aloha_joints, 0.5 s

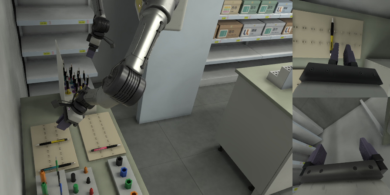R joints 64 48 -125 128 19 -71 114, 303 -220 143, 31 -4 -95, 13 99 0, 94. L joints 39 58 -97 106 -7 -53 -71, 405 333 79, 62 8 -78, 19 -98 5, 17. Torso joints 565. Base. Camera 249 1186 871, -17 -79 -59, -98 12 12
[0.678, 1.015, -1.698, 1.844, -0.126, -0.918, -1.233, 0.18, 1.125, 0.837, -2.185, 2.243, 0.340, -1.235, 1.987, 1.00, 0.565, 0.000, 0.000, 0.000]

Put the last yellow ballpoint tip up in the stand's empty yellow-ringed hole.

[0.908, 0.935, -1.802, 1.537, 0.596, -0.729, -1.667, 0.18, 1.124, 0.837, -2.185, 2.243, 0.340, -1.235, 1.987, 1.00, 0.565, 0.000, 0.000, 0.000]
